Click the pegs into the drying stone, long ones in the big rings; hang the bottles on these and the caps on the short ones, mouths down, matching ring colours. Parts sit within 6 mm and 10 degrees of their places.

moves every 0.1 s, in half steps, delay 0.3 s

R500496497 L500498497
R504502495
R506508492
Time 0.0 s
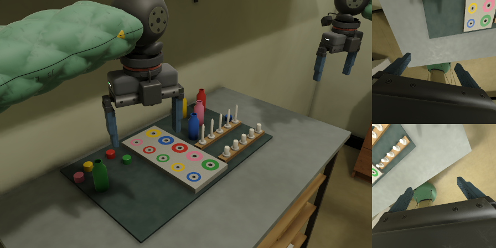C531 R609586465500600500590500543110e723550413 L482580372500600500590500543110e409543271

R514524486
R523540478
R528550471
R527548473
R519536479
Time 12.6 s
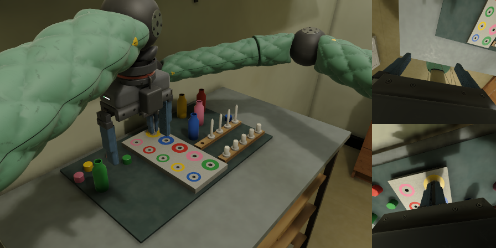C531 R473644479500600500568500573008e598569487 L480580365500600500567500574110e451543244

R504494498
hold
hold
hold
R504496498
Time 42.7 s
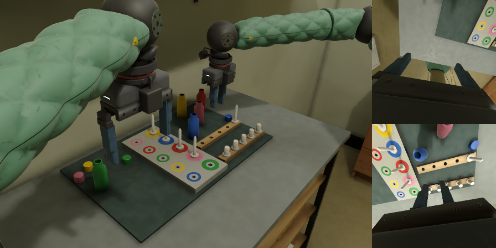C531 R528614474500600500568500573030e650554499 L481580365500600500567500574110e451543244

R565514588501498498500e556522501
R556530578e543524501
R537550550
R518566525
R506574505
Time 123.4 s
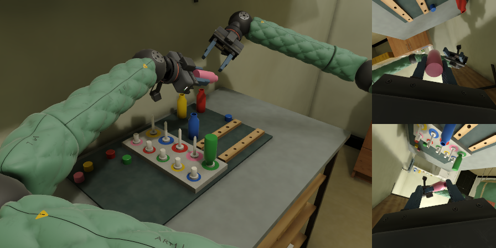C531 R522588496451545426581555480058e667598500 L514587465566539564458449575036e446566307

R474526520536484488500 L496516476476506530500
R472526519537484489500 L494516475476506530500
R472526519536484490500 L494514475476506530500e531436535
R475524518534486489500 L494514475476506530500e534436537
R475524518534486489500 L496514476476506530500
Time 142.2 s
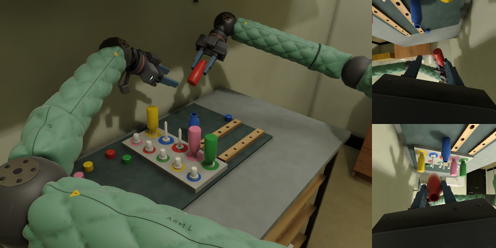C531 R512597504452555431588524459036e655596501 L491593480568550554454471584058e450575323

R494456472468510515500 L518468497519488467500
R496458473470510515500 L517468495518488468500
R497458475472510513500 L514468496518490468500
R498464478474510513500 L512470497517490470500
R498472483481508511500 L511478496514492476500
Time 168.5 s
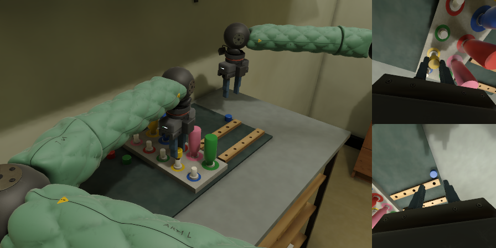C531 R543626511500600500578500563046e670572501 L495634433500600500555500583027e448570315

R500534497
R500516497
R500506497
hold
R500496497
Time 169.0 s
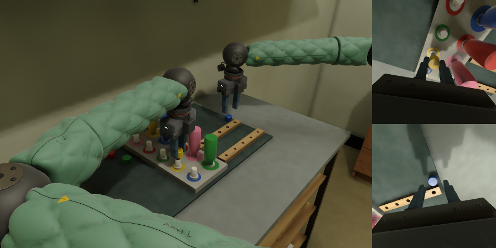C531 R544640511500600500578500563046e670577501 L496634433500600500555500584027e448570315

hold
hold
hold
L500498497
R498494496 L498498496
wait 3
R500504497 L500504497
R500514497 L501512496e503508512
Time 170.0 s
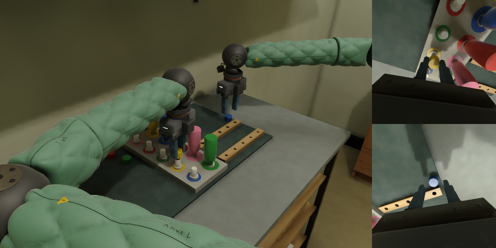C531 R543641511500600500578500563046e670578501 L495634432500600500555500584027e448570315

R498526496 L501520496
R498530496 L500520497
R499526494 L500520497
R500514497 L500512497
R500504497 L501506496
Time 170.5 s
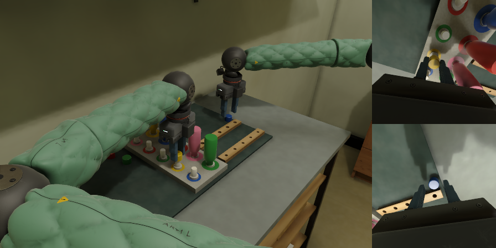C531 R543645511500600500578500563046e669578501 L495637432500600500555500584027e448570315

R500502497 L501502496
hold
R501498498500500500478 L500498497500502500514
hold
L501498498500500500500
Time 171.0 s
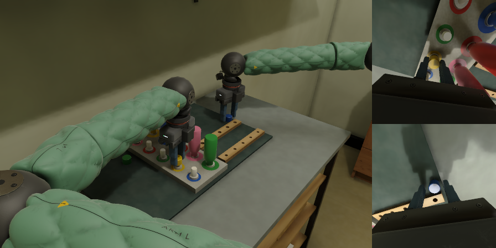C531 R543649511500600500578500563046e669580501 L495640432500600500555500584027e448572315

R501496496
hold
hold
hold
hold
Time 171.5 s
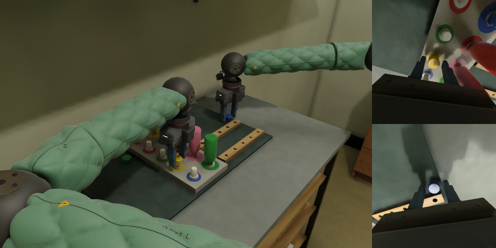C531 R543649511500600500578500563038e669580501 L495640432500600500555500583041e448572315

R500490497 L500490497
R500478497 L501478496
R500454497 L489466501500500500505
R500428497 L465460508
R500404497 L437464518
R499392494e483462499 L413480525
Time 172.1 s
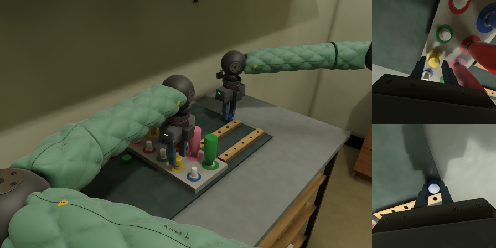C531 R543646511500600500578500563027e669580501 L495638432500600500555500583041e448572315

R495392481 L399494530e505506517
R484402456 L394498533
R473428428 L393494535
R465464406 L395500531
R461486395 L395498531
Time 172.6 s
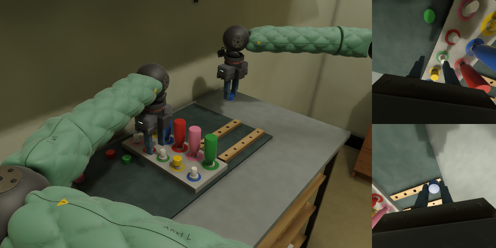C531 R542623509499600500578501563027e669571501 L476633439500600499555500583046e448570315

R459494391 L394496533
R459498391 L405508529
R459498391 L428526522
R461496392500498500500e427494495 L457538512
R461496392 L482534503
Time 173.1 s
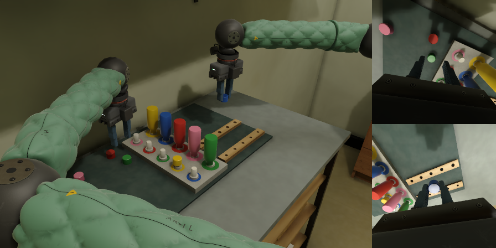C531 R532616485500600500578500563027e660567501 L449633448501600499555500583046e450571320

R459494391500500500500 L497520497
R459498391 L503510497
R459496391e410498484
R460498393e408498480 L501500498
R459498391e408494477
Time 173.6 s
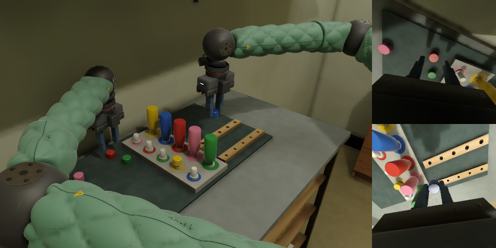C531 R522616458500600500577500563027e643565500 L441641451500600500555500583046e451575324

R459502391
R464514402
R471538418
R479558443
R491568470
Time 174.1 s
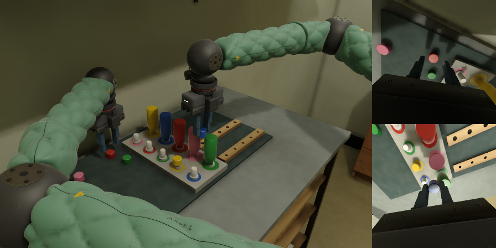C531 R511616431500600500577500563027e622562495 L441641451500600500555500583046e451576324

R499560492
R501542498
R501522498e491518498
R503510497e496506499
R501502498e494506498
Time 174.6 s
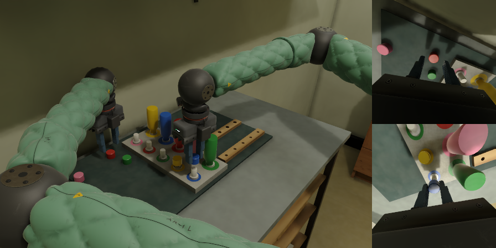C531 R507631421500600500577500563027e611569492 L441641451500600500555500583046e451576324

hold
hold
hold
hold
hold
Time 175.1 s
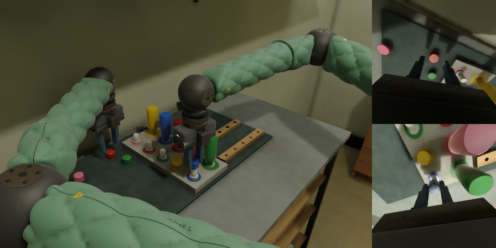C531 R507634421500600500577500563027e610570492 L441641451500600500555500583046e451576324

hold
R503498500 L503496500
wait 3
R504504498 L503504497
R503512500 L503514497
R503518500 L503526497
R503520500 L501530498
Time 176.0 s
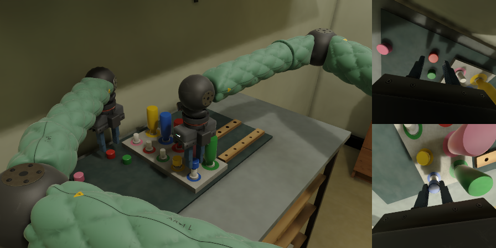C531 R507634421500600500577500563027e611571492 L441641451500600500555500583046e451576324

R503518500 L501524498
R501514498 L503512500
R501508498 L503504500
hold
L501498498
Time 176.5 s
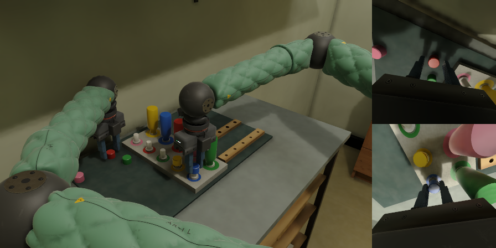C531 R507639422500600500577500563027e611573493 L441648451500600500555500583046e451579324

R501498498500500500514 L503498497500500500478
hold
hold
hold
R501494498 L501494498
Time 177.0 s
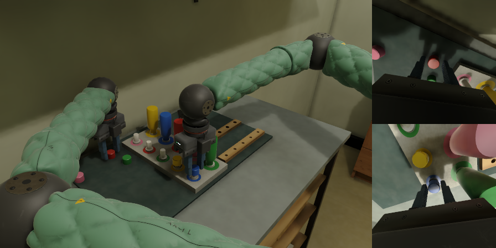C531 R507640422500600500577500563041e611574493 L441649450500600500555500583031e451579324

R501484498 L501484498
R501466498 L503470500
R501438498 L507444501e507478513
R503410497 L517422501
R504390498e501450496 L546420503
R507386501e504448495 L576436507
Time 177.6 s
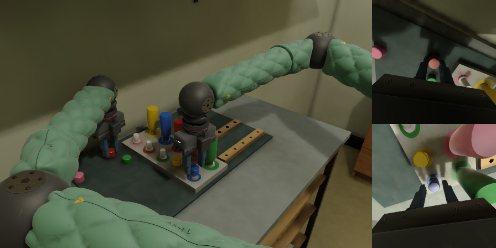C531 R507638422500600500577500563041e611573493 L441646450500600500555500583027e451578324

R525408510 L597464511
R545436521 L604484514
R547468525 L601498512
R536488519 L582502509
R521498509 L550508504
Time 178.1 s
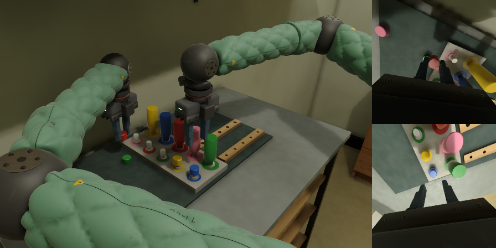C531 R509614422500600500577500563041e614560492 L455631452500600500555500583027e452569325

R510498500 L523514500
R503498497 L507512498
hold
hold
L500496497
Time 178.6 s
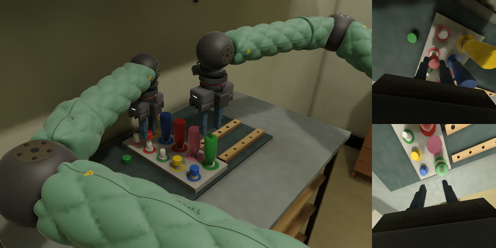C531 R517610427500600500577500563041e622559495 L472633454500600500555501583027e453570329

hold
L500498497
hold
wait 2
R498498496 L501498496
hold
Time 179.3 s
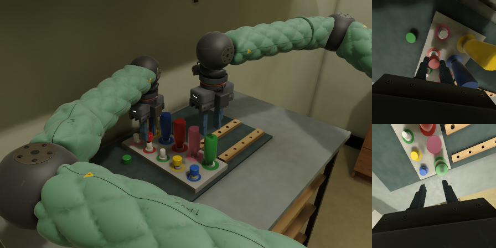C531 R517610426500600500577500563041e623559495 L472634454500600500555500583027e453571329

hold
L500496497
hold
L500500497
L501508498
L500516497
L500520497
L501520496
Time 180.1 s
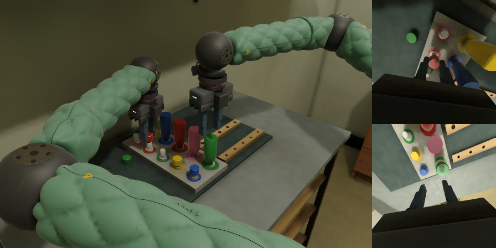C531 R517610426500600500577500563041e622559495 L472634454500600500555500583027e453571329

L503516497
L500510497
L500504497
L500500497500500500514
L501498498
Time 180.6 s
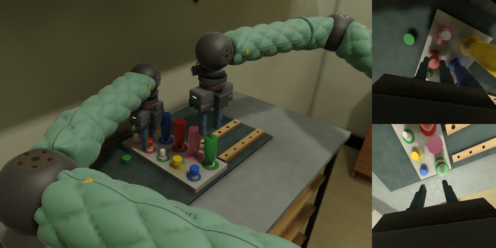C531 R517610426500600500577500563041e622559495 L472639454500600500555500583027e453574329

hold
hold
hold
hold
L501490496
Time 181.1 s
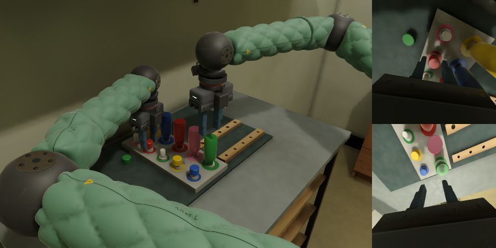C531 R517610426500600500577500563041e622559495 L472640454500600500555500583041e453574329

L501478496
L501454498
L501428498e507470511
L499406494
L497390488
L492400468
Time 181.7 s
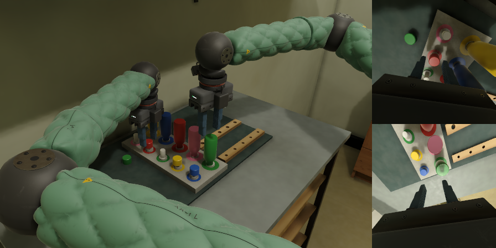C531 R517610426500600500577500563041e622559495 L472636454500600500555500583041e453572328

L481414441
L469446414
L463470396501500498500
R494500498500502500505 L463492393e474506408
R485504503500504500500 L462498390
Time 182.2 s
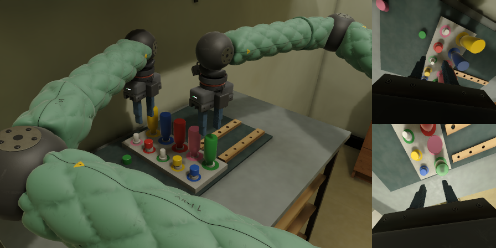C531 R517610426500600500577500563041e622559495 L470613448500600500555500583041e452561322

R465512508500510500500 L464498392
R442524515500516500500 L462498390
R420532520500522500500e438520481 L463498393
R406540525500526500500e428522475 L463498393e494510405
R398542528502530501500e420526472 L464498397e498510409
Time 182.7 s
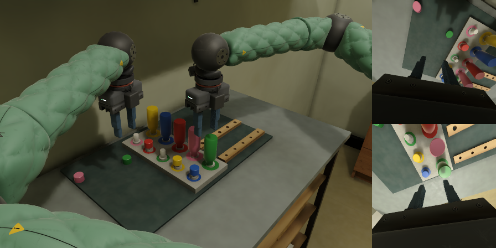C531 R513611427500600500580500561046e620560494 L460610421500600501555499583041e445560295

R398542528502530501500e418530468 L468496408e501510422
R397542530502530501500e416530464 L476496427
R397542530500530503500 L488496452
R395542531500530503500 L496496473
R395544531500530503500 L499498489
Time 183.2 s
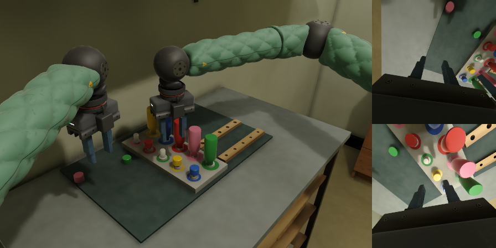C531 R489622434501600500591499541046e603564489 L450610395500600501555499583041e443562268

R406542527502528501500 L501496496
R421542522502524501500
R446538516502516501500
R474530507
R495520503500502503500
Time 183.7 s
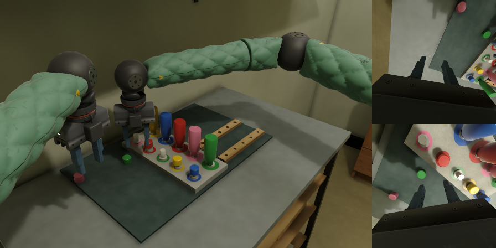C531 R463633441501600500599499516046e584571479 L447610388501600500555499583041e444562261

R503510500
L503496500
hold
hold
hold
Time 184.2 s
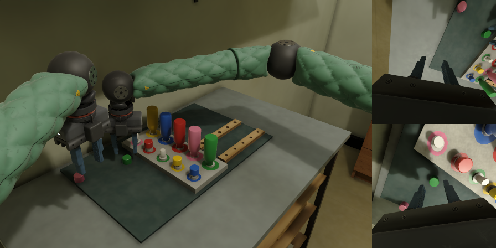C531 R455641444500600500600500509046e578575475 L447610388500600500555500583041e444562261

hold
hold
L504496501
R505496504 L506496502
R506496505 L506496505
hold
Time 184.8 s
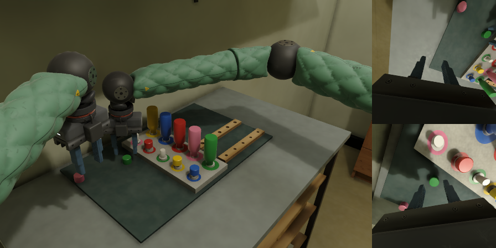C531 R455641443500600500600500509046e578575475 L447610388501600500555500583041e444562261

L504496501
hold
hold
R504504498
R504514498
R503526500
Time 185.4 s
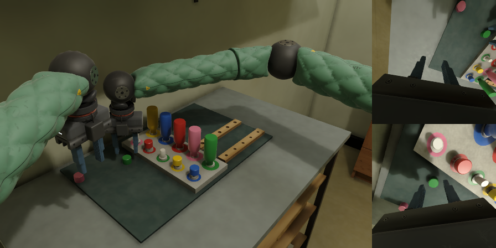C531 R456641444500600500600500509046e579575475 L448610388501600500555500583041e444562262

R503530500
R503526500
R503514500 L503496500
R503504500
R504500498
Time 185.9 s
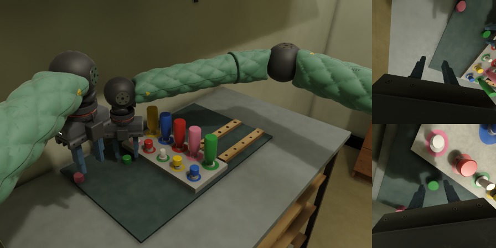C531 R456646444500600500600500509046e579578475 L448610388501600500555500583041e444562262

R504498498500500500477
R503498500
hold
hold
hold
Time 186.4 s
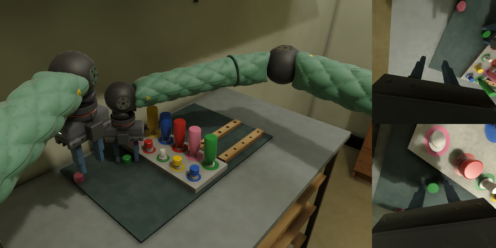C531 R456649443500600500600500509046e578579475 L448610388501600500555500583041e444562262

hold
R503494500
R503484500
R504468501
R510442500500496500500
R518422499500490500500
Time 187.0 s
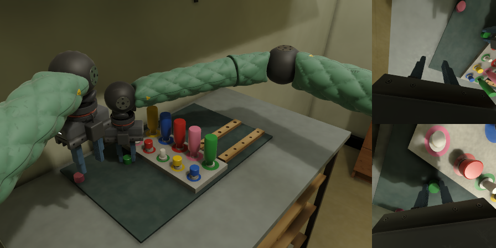C531 R456648444500600500600500509027e578579475 L448610388501600500555500583041e444562262

R537424499500478500500e515468510
R555442498500468500500e531474519
R567468500500462500500
R568482501498460499500
R566492501498460499500
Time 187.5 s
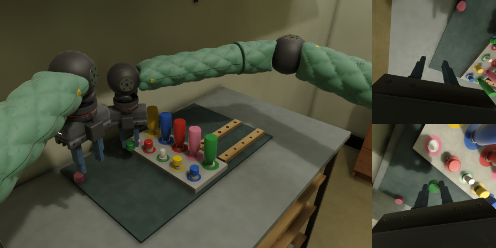C531 R461634443500600501598500519027e582572477 L448610388501600500555499583041e444562262

R565496498498462499500
R564500497500464500500
R558502498500466500500
R541508500500476500500
R523514500498488499500
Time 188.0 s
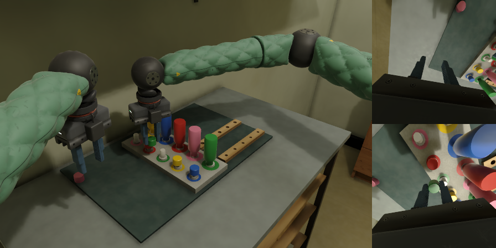C531 R477631443500600500586500551027e595570485 L448610388501600500555500583041e444563262

R508512499
R504506498
R503500500
hold
hold
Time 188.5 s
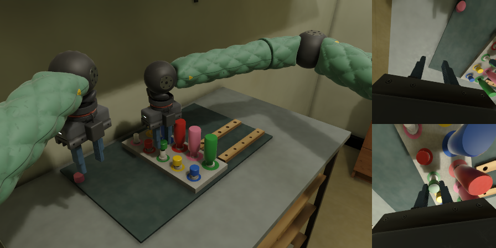C531 R484634443500600500577500563027e602571489 L448610388501600500555500583041e444563262

hold
hold
hold
R501498498
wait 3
R503504500
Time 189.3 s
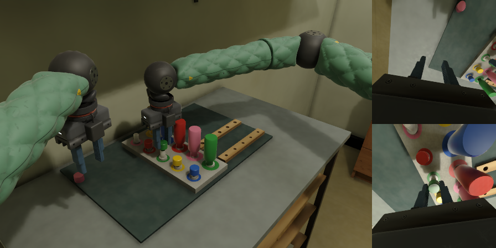C531 R484634443500600500577500563027e602572489 L448610388501600500555500583041e444563262

R503512500
R503520500
R502522501502500501500
R502518501
R503512500
R503506500
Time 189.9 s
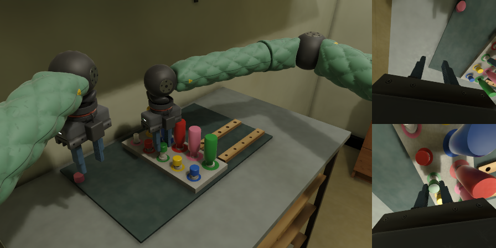C531 R484637443500600500577500563027e602573489 L448610388501600500555500583041e444563262

R503502500500500500514
hold
hold
hold
L502498501500500500505
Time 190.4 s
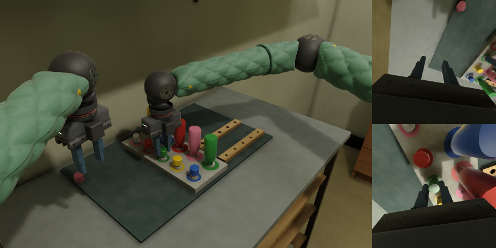C531 R483640443500600500577500563035e602575489 L448610388501600500555500583041e444563262

R503486500 L498502509
R503472500 L492510517
R503450500 L480522535
R503430500 L468534549
R503412500e491462492 L462546564
R503402500e493456492 L454552571
